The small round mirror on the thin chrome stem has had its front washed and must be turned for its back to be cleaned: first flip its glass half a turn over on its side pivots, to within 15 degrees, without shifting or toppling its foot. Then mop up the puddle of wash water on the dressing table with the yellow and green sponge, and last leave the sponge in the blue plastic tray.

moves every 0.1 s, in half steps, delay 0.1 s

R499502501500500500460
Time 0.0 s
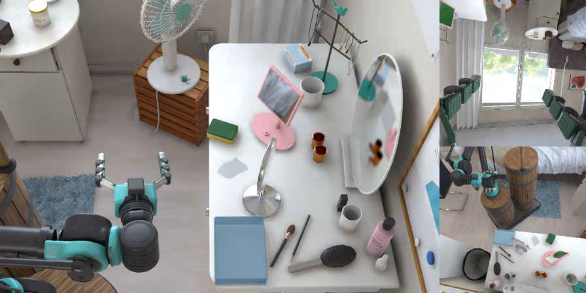C553 R452752432484522596402486486116

R503504506497498497460
R512510511491496492460
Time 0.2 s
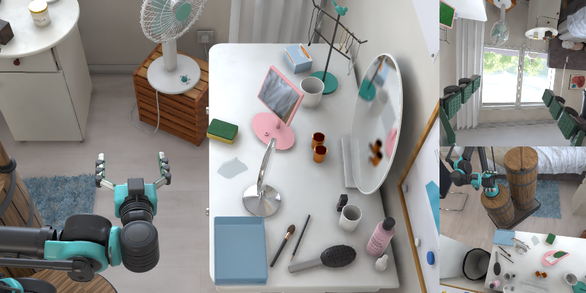C553 R452753432483522596402487486116

R522516518485494486500
R532522524478490482500
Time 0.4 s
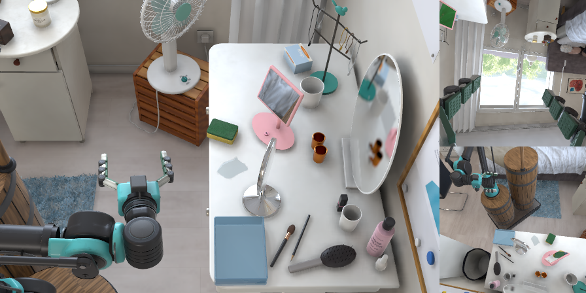C553 R455754434482528594402491484114

R538524527474490478460
R541526530472490477460
